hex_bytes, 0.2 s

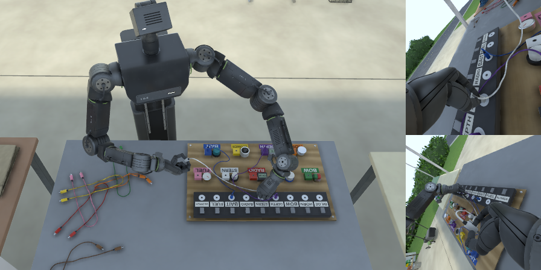R -30 1227 808, 70 11 71, 54 57 -62, 3, tips 14 28 90, 15 48 91, 6 38 53, -8 36 47, -18 35 43. L 291 1364 720, 0 100 -1, 76 0 64, 0, tips 12 -29 103, 14 -45 104, 5 -37 57, -8 -35 50, -18 -34 45. Base. Camera 1436, 2 79 61, 100 -3 0

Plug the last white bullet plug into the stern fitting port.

80180A7FB800800800FFF8008008008008008008008008008008008008008008007F87FD806800800800D238018548087FE79F80080080381A80081C81B800800800800800800
